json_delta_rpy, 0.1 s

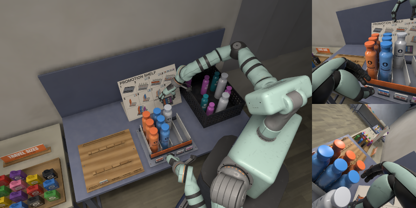R 513 -135 303, 0 0 -100, 58 81 0, 55, tips 13 5 104, 20 73 106, 5 73 106. L 291 107 225, 8 -57 -82, -99 -16 1, 13, tips 13 -27 104, 20 -52 106, 6 -52 105. Base. Camera 48 576 1348, 38 -49 -79, -80 -60 -1

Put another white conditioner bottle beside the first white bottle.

{"right": {"position": {"x": -0.3, "y": -0.2, "z": 0.3}}, "left": {"grip": 0.15}}
